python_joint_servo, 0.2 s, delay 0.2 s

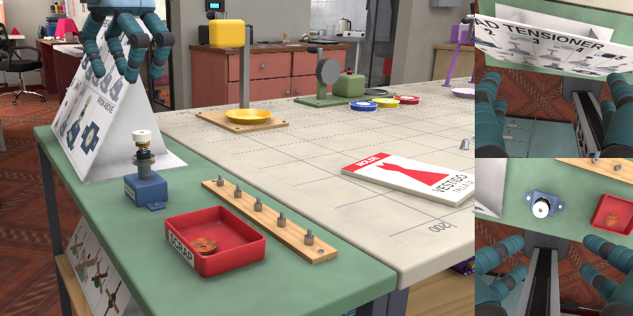R joints 133 15 -117 101 130 -73 152, 405 -15 192, 0 0 -100, 13 -99 0, 58, tips 19 -37 119, 19 37 119, -19 37 119, -19 -37 119. L joints 144 42 -130 75 -54 101 -68, 498 313 329, 0 0 -100, 0 -100 0, 112, tips 19 66 131, 19 -66 131, -19 -66 131, -19 66 131. Torso joints 643. Camera 151 -556 272, 60 73 -32, 77 -63 0
right.servo_j([2.329, 0.266, -2.049, 1.768, 2.269, -1.268, 2.647])
right.gripper.move(0.058)
right.move_thumb(0.019, -0.037, 0.119)
right.move_index(0.019, 0.037, 0.119)
right.move_middle(-0.019, 0.037, 0.119)
right.move_ring(-0.019, -0.037, 0.119)
left.servo_j([2.509, 0.731, -2.265, 1.301, -0.951, 1.765, -1.180])
left.gripper.move(0.112)
left.move_thumb(0.019, 0.066, 0.131)
left.move_index(0.019, -0.066, 0.131)
left.move_middle(-0.019, -0.066, 0.131)
left.move_ring(-0.019, 0.066, 0.131)
torso.move(0.643)

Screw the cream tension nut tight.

finish()
